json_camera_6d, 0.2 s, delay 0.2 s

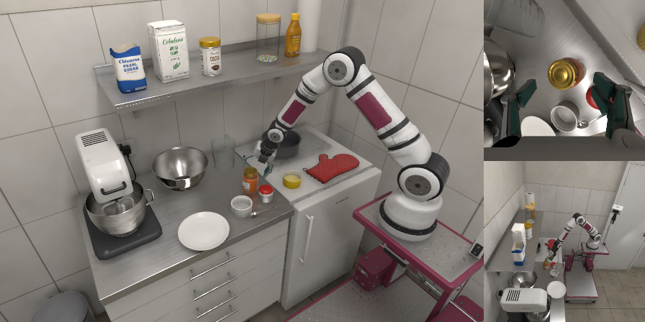R 54 33 1365, -33 59 74, 92 38 11, 95. Camera 1810, -1 -82 -57
{"arm": {"position": [0.054, 0.033, 1.365], "rotation": [0.211, -0.715, 0.667, 0.920, 0.375, 0.111], "gripper": 0.095}}

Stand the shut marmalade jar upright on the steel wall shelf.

{"arm": {"position": [0.059, 0.041, 1.364], "rotation": [-0.347, -0.872, 0.346, 0.825, -0.108, 0.554], "gripper": 0.104}}
